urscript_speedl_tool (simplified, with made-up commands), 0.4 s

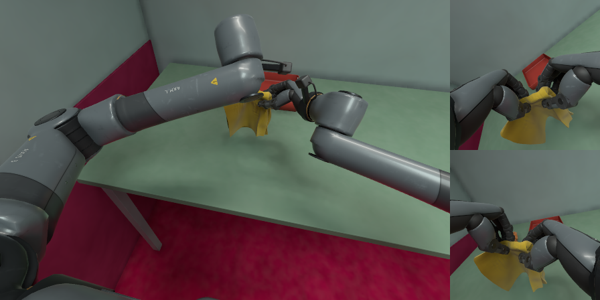R 105 346 481, -75 57 32, 35 -6 94, 3, tips 17 39 121, 25 58 123, 6 59 123, -13 57 121. L 66 327 496, 3 99 13, -20 13 -97, 1, tips 16 -39 122, 24 -55 124, 6 -57 125, -13 -51 121. Base. Head 13 49. Camera 534, 0 75 66, 100 0 0

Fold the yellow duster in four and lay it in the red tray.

right: speedl(in_tool([0.000, 0.000, 0.000, 0.00, 0.00, 0.00]), a=5)
right: rq_move(255)
right: set_thumb([0.002, 0.005, 0.001])
right: set_index([0.001, -0.005, -0.001])
right: set_middle([0.000, 0.000, 0.000])
right: set_ring([0.000, -0.004, 0.000])
left: speedl(in_tool([0.000, 0.000, 0.000, 0.00, 0.00, 0.00]), a=5)
left: rq_move(255)
left: set_thumb([0.000, 0.000, 0.000])
left: set_index([0.000, 0.000, 0.000])
left: set_middle([0.000, 0.000, 0.000])
left: set_ring([0.000, 0.000, 0.000])
set_base([0.000, 0.000, 0.000])
set_head([0.00, 0.00])
